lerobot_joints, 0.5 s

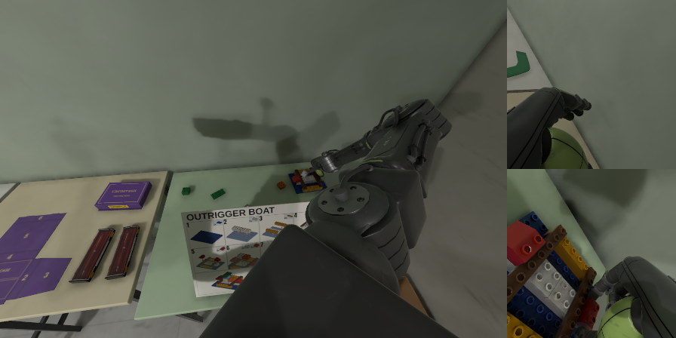R joints 54 96 -115 84 13 -25 95, 206 -721 41, -23 -27 -93, 79 -61 -2, 21, tips 13 21 124, 15 69 126, 6 45 63, -10 43 56, -22 42 51. L joints 60 27 -10 108 47 -86 86, 576 161 556, 40 -84 -37, -89 -45 4, 96, tips 15 12 123, 21 -106 124, 4 -106 125, -13 -107 122, -28 -104 102. Torso joints 460. Base. Head -50 46. Camera 74 -65 690, 45 -53 -72, -76 -64 0
{"right_j1.pos": 54.0, "right_j2.pos": 96.2, "right_j3.pos": -114.5, "right_j4.pos": 84.3, "right_j5.pos": 12.6, "right_j6.pos": -25.4, "right_j7.pos": 95.0, "right_grip.pos": 22, "right_thumb_x.pos": 13.2, "right_thumb_y.pos": 21.2, "right_thumb_z.pos": 123.7, "right_index_x.pos": 14.7, "right_index_y.pos": 68.9, "right_index_z.pos": 125.5, "right_middle_x.pos": 6.3, "right_middle_y.pos": 45.3, "right_middle_z.pos": 62.6, "right_ring_x.pos": -10.1, "right_ring_y.pos": 43.4, "right_ring_z.pos": 55.8, "right_little_x.pos": -21.8, "right_little_y.pos": 41.5, "right_little_z.pos": 51.1, "left_j1.pos": 60.3, "left_j2.pos": 27.2, "left_j3.pos": -9.9, "left_j4.pos": 108.2, "left_j5.pos": 47.1, "left_j6.pos": -85.6, "left_j7.pos": 86.4, "left_grip.pos": 100, "left_thumb_x.pos": 15.0, "left_thumb_y.pos": 12.0, "left_thumb_z.pos": 123.1, "left_index_x.pos": 21.1, "left_index_y.pos": -105.7, "left_index_z.pos": 124.2, "left_middle_x.pos": 4.0, "left_middle_y.pos": -106.2, "left_middle_z.pos": 125.3, "left_ring_x.pos": -12.6, "left_ring_y.pos": -106.9, "left_ring_z.pos": 121.5, "left_little_x.pos": -28.2, "left_little_y.pos": -104.4, "left_little_z.pos": 102.2, "t1.pos": 459.6, "forward.pos": 0.0, "left.pos": 0.0, "turn_left.pos": 0.0, "pan.pos": -49.8, "tilt.pos": 45.9}

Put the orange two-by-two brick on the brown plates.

{"right_j1.pos": 56.8, "right_j2.pos": 101.8, "right_j3.pos": -111.4, "right_j4.pos": 91.1, "right_j5.pos": 18.8, "right_j6.pos": -27.9, "right_j7.pos": 83.7, "right_grip.pos": 38, "right_thumb_x.pos": 15.1, "right_thumb_y.pos": 12.2, "right_thumb_z.pos": 123.9, "right_index_x.pos": 14.8, "right_index_y.pos": 82.6, "right_index_z.pos": 125.6, "right_middle_x.pos": 6.3, "right_middle_y.pos": 43.3, "right_middle_z.pos": 74.0, "right_ring_x.pos": -9.9, "right_ring_y.pos": 41.8, "right_ring_z.pos": 63.9, "right_little_x.pos": -21.5, "right_little_y.pos": 39.8, "right_little_z.pos": 56.7, "left_j1.pos": 60.3, "left_j2.pos": 27.3, "left_j3.pos": -9.8, "left_j4.pos": 108.1, "left_j5.pos": 47.2, "left_j6.pos": -85.6, "left_j7.pos": 86.3, "left_grip.pos": 100, "left_thumb_x.pos": 15.0, "left_thumb_y.pos": 11.9, "left_thumb_z.pos": 123.1, "left_index_x.pos": 21.1, "left_index_y.pos": -105.6, "left_index_z.pos": 124.2, "left_middle_x.pos": 4.0, "left_middle_y.pos": -106.2, "left_middle_z.pos": 125.3, "left_ring_x.pos": -12.6, "left_ring_y.pos": -106.9, "left_ring_z.pos": 121.5, "left_little_x.pos": -28.2, "left_little_y.pos": -104.4, "left_little_z.pos": 102.2, "t1.pos": 459.3, "forward.pos": -0.1, "left.pos": 0.0, "turn_left.pos": 0.0, "pan.pos": -49.8, "tilt.pos": 45.9}
